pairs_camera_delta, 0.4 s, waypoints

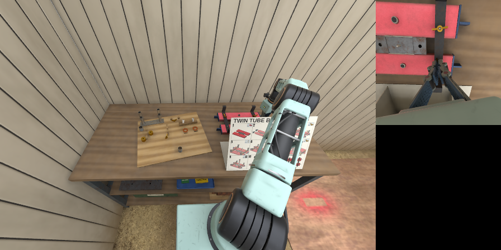R 486 -14 908, 0 66 75, 95 -23 21, 3. Base. Head -2 48. Camera 728, 0 -66 -75

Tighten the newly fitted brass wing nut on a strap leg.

position x=+0 y=+0 z=+0 rotation rx=+0.0 ry=+33.9 rz=+38.3 grip=-3 | base forward=+0 left=+0 turn_left=+0.0
